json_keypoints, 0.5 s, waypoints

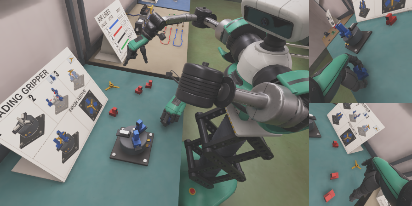R 512 -226 150, 1 1 -100, 92 39 1, 71, tips 15 -12 123, 15 104 124, 6 43 78, -10 40 66, -22 39 60. L 336 26 17, 0 1 -100, -60 -80 -1, 41, tips 15 -19 124, 24 -75 125, 7 -75 126, -10 -40 66, -21 -39 60. Base. Camera 461 548 634, -7 -71 -70, -99 0 10
{"right": {"points": [511.0, -226.5, 269.9, 470.8, -243.6, 149.3, 554.0, -208.0, 150.5], "thumb": [14.7, -11.8, 123.1], "index": [15.4, 104.0, 124.3], "middle": [6.0, 43.4, 78.1], "ring": [-9.9, 40.2, 65.9], "little": [-21.5, 38.6, 59.5]}, "left": {"points": [335.0, 24.9, 137.1, 317.2, 1.0, 16.9, 353.9, 50.3, 17.3], "thumb": [15.3, -18.7, 124.3], "index": [23.7, -74.9, 125.4], "middle": [6.6, -75.4, 125.8], "ring": [-9.8, -40.1, 66.0], "little": [-21.2, -38.8, 59.6]}, "base": [0.0, 0.0, 0.000]}

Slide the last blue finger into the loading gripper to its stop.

{"right": {"points": [539.3, -219.9, 250.6, 508.1, -233.2, 130.2, 573.3, -205.3, 131.1], "thumb": [15.2, 3.0, 124.7], "index": [15.3, 90.8, 125.7], "middle": [6.2, 43.1, 74.7], "ring": [-9.9, 40.3, 65.7], "little": [-21.3, 38.7, 59.6]}, "left": {"points": [335.1, 24.8, 137.8, 320.8, 5.6, 17.6, 350.5, 45.5, 18.0], "thumb": [15.3, -23.7, 124.3], "index": [23.7, -68.2, 125.4], "middle": [6.6, -68.1, 124.9], "ring": [-9.9, -40.4, 65.7], "little": [-21.4, -39.3, 59.3]}}
